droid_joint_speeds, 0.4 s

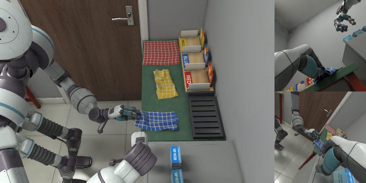R joints 78 59 -40 112 103 -83 -45, 613 -240 191, 1 0 -100, 0 100 0, 36, tips 21 30 153, 30 86 154, 6 86 155. L joints 19 26 -41 119 -103 -44 106, 580 38 38, 96 -8 -27, -27 2 -96, 0, tips 19 -46 154, 26 -63 155, 6 -60 154. Torso joints 424. Base. Camera 689 -648 1125, -8 62 -78, 100 3 -8

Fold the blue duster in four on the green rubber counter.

[0.00, 0.00, 0.00, 0.00, 0.00, 0.00, 0.00, 0.70, 0.000, 0.000, 0.000, 0.000, 0.000, 0.000, 0.000, 0.000, 0.000, -0.02, -0.14, 0.22, 0.29, 0.86, 0.28, -0.87, 1.00, 0.000, 0.000, 0.000, 0.000, 0.000, 0.000, 0.000, 0.000, 0.000, 0.000, 0.000, 0.000, 0.000]
